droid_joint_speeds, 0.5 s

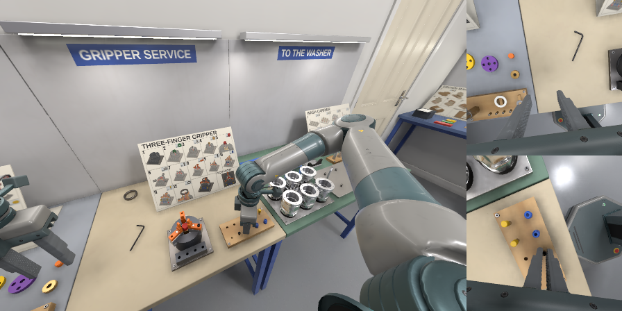R joints 95 49 -110 138 -100 76 30, 411 -215 34, 0 0 -100, -87 50 0, 8. L joints 104 61 -96 129 -81 90 -111, 460 295 161, 0 0 -100, 0 -100 0, 54. Torso joints 664. Base. Camera 136 -36 588, 75 -34 -57, -41 -91 0

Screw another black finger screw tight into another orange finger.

[0.24, -0.22, 0.16, -0.03, 0.37, 0.08, -0.58, 1.00, -0.01, 0.00, 0.00, 0.00, -0.01, -0.01, 0.00, 0.58, 0.004, 0.000, 0.000, 0.000]
